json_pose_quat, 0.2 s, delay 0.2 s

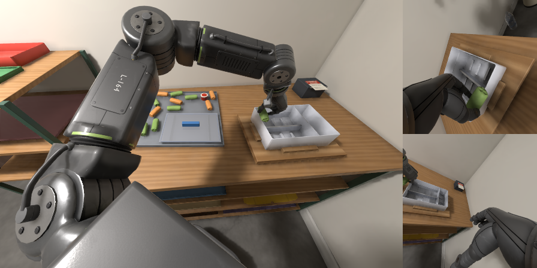R 399 -317 389, 0 0 -100, 100 0 0, 81, tips 13 -10 103, 18 89 104, 3 90 105, -11 90 102, -24 88 86. L 577 57 146, 21 42 -88, -47 84 28, 13, tips 12 -22 105, 13 -58 106, 5 -38 53, -8 -35 47, -18 -35 43. Base. Head 33 48. Camera 119 42 468, 56 36 -75, 54 -84 0
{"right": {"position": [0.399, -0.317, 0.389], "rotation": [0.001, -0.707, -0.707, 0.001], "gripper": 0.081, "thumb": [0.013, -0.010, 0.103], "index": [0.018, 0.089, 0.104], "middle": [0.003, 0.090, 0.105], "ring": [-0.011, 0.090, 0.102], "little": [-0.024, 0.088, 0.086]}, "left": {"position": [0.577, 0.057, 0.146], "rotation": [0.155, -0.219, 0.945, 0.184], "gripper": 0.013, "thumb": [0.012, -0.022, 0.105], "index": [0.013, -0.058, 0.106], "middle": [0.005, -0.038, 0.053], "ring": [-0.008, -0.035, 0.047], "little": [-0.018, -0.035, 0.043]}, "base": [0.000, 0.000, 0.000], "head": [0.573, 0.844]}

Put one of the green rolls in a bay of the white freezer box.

{"right": {"position": [0.399, -0.318, 0.389], "rotation": [0.002, -0.707, -0.707, 0.000]}, "left": {"position": [0.568, -0.010, 0.124], "rotation": [0.131, -0.274, 0.926, 0.222], "gripper": 0.000, "thumb": [0.013, -0.037, 0.101], "index": [0.014, -0.044, 0.102], "ring": [-0.008, -0.035, 0.048]}}
